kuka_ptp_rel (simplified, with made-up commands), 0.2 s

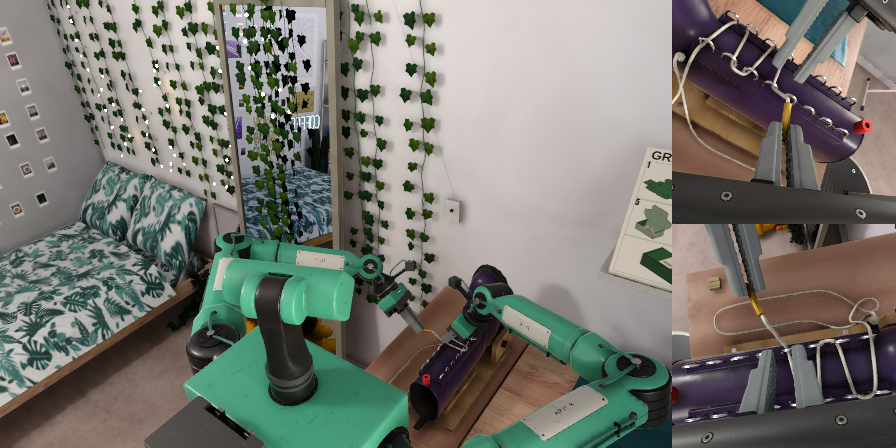R joints 92 28 -101 95 -73 50 -30, 604 16 936, 1 55 -84, 100 -1 0, 16. L joints 89 48 -101 102 -54 44 -32, 582 96 940, -1 -74 -67, -91 -27 30, 6. Torso joints 605. Base. Camera -308 -469 1903, 63 58 -51, 63 -77 -10

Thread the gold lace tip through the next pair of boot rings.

R: PTP_REL {A1 -0.85, A2 0.32, A3 0.56, A4 0.70, A5 0.02, A6 -1.47, A7 0.01}
L: PTP_REL {A1 2.89, A2 -0.44, A3 -3.86, A4 0.23, A5 2.90, A6 -1.82, A7 21.03}
L: GRIP(0.0)
